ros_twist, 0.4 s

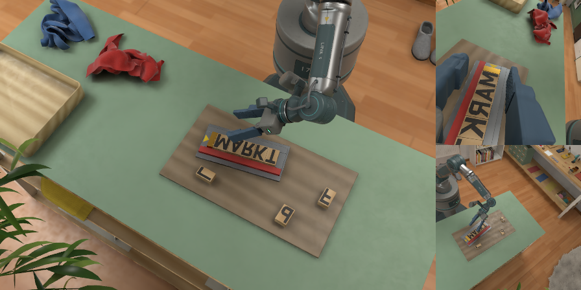R 617 -208 152, -13 -81 -57, -99 14 2, 62. Base. Camera 1297 -86 1221, -47 -13 -87, -20 98 -4

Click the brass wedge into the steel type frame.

twist: {linear: {x: 0.003, y: 0.030, z: 0.045}, angular: {x: 0.00, y: 0.00, z: 0.00}}
gripper: {position: 0.062}
cmd_vel: {linear: {x: 0.000, y: 0.000}, angular: {z: 0.000}}
